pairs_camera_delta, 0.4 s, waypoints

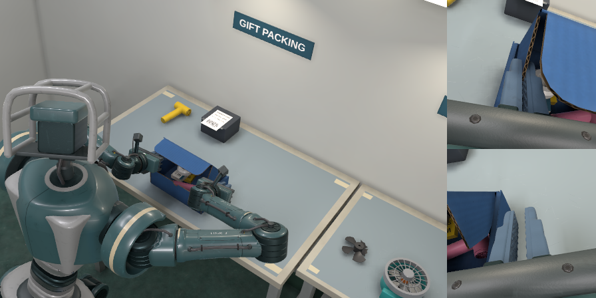R 6 122 1668, 36 -9 93, 88 36 -31, 10. L -213 15 1786, 49 -21 84, 84 36 -40, 2. Base. Camera 1312, 9 -76 -65

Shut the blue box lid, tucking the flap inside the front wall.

R: position x=+22 y=-40 z=+19 rotation rx=-8.9 ry=-12.1 rz=-9.7 | L: position x=+0 y=+4 z=+3 rotation rx=-1.2 ry=-0.5 rz=+0.5 grip=-2 | base forward=+0 left=+0 turn_left=+0.0
